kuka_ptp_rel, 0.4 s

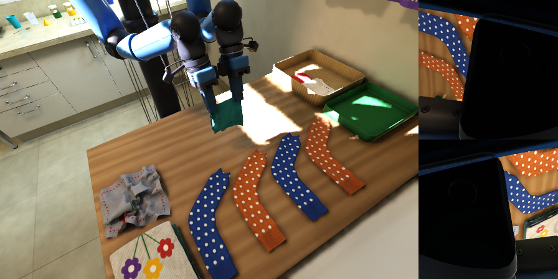R joints -32 22 92 -7 -94 -63, 558 57 196, 35 8 -93, 93 6 36, 2. L joints -8 10 109 -1 -97 -79, 553 150 196, 36 -4 -93, -93 -6 -36, 2. Torso joints 770. Base. Camera 984 -113 601, -60 21 -77, 42 90 -8

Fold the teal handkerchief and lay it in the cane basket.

R: GRIP(0.0)
L: GRIP(0.0)
